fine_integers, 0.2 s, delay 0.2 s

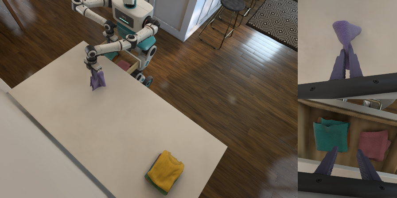R 292 -28 848, 0 1 -100, -5 100 1, 53. L 660 154 957, 10 0 -99, 1 100 0, 9. Base. Camera 1099 901 2128, -42 -23 -88, -62 78 9
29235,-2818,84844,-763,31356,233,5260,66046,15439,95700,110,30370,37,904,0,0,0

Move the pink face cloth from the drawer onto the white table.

28483,3547,83390,-1938,31333,167,5260,66041,15428,95712,116,30367,18,531,-3,-4,-1
